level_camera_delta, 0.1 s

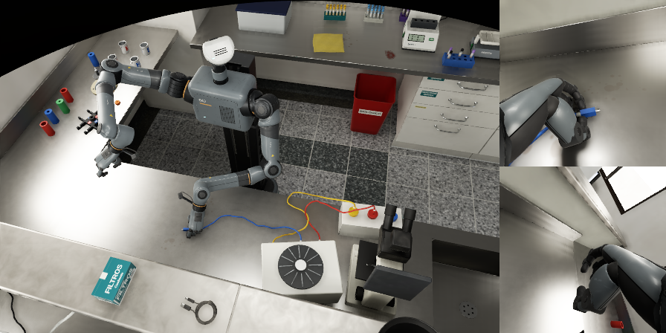R -687 1225 871, -23 96 19, -79 -7 -60, 15, tips 17 24 108, 26 68 109, 6 44 75, -13 40 67. L -387 1521 712, -42 91 0, -13 -6 99, 4, tips 17 -31 107, 25 -58 109, 6 -44 69, -13 -40 61. Base. Camera 1520, -5 82 57, 100 7 0

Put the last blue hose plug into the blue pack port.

R500500500500500500501t500500500i500500501m500500499r500500500 L500498500500500500496t502487495i499512493m500500498r500499498
